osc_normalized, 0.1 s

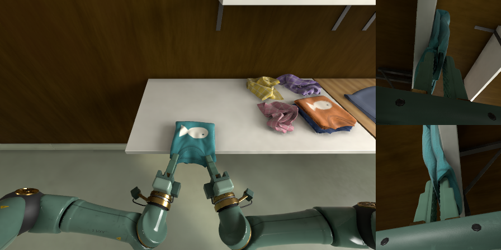R 459 -69 775, 96 26 0, 0 -1 -100, 7. L 463 44 776, 96 -26 0, -1 -2 100, 14. Base. Head 0 48. Camera 208 0 1233, 67 0 -74, 0 -100 0

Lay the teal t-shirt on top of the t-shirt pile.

[0.000, 0.000, 0.000, 0.000, 0.000, 0.000, 0.86, -0.015, 0.008, 0.013, -0.006, -0.020, 0.000, 0.31, 0.000, 0.000, 0.000, 0.000, 0.000]
